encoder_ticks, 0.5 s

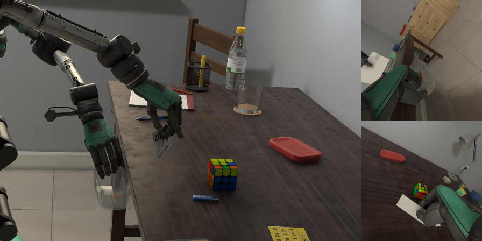R joints 49 115 -53 126 55 -40 79, 452 -474 865, 15 5 -99, 84 -54 10, 0, tips 15 36 124, 21 50 125, 4 49 125, -13 46 121, -28 89 109. L joints 69 -9 -96 78 45 -34 -7, 354 -319 695, 27 -23 -94, 16 97 -19, 0, tips 14 -36 125, 21 -51 125, 4 -51 123, -13 -51 122, -29 -49 109. Torso joints 167. Camera -55 -1638 1343, 40 85 -33, 92 -39 9
2602,3361,1445,3482,2673,1593,2942,0,15,36,124,21,50,125,4,49,125,-13,46,121,-28,89,109,2836,1951,960,2935,2561,1665,1973,0,14,-36,125,21,-51,125,4,-51,123,-13,-51,122,-29,-49,109,167

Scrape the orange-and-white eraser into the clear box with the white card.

2588,3332,1406,3297,2655,1625,2962,0,15,46,120,20,42,122,5,44,123,-12,44,120,-28,90,109,2798,1922,995,2895,2555,1651,1925,0,13,-49,120,20,-47,124,4,-50,123,-12,-49,120,-29,-50,109,167
